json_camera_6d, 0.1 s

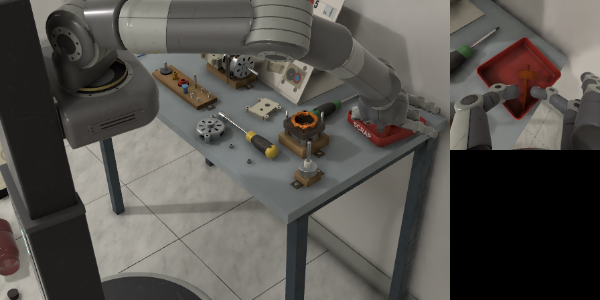R 404 -73 1667, 31 25 92, 94 5 -33, 20, tips 0 -23 158, 30 112 167, 0 20 159, -30 113 166. Camera 1046, -4 -78 -62
{"arm": {"position": [0.404, -0.073, 1.667], "rotation": [0.133, -0.967, 0.219, 0.942, 0.055, -0.330], "gripper": 0.020, "thumb": [0.000, -0.023, 0.158], "index": [0.030, 0.112, 0.167], "middle": [0.000, 0.020, 0.159], "ring": [-0.030, 0.113, 0.166]}}

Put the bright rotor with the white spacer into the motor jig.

{"arm": {"position": [0.404, -0.073, 1.667], "rotation": [0.133, -0.967, 0.219, 0.942, 0.055, -0.330], "gripper": 0.019, "thumb": [0.000, -0.022, 0.158], "index": [0.030, 0.124, 0.158], "middle": [0.000, 0.020, 0.160], "ring": [-0.030, 0.123, 0.159]}}
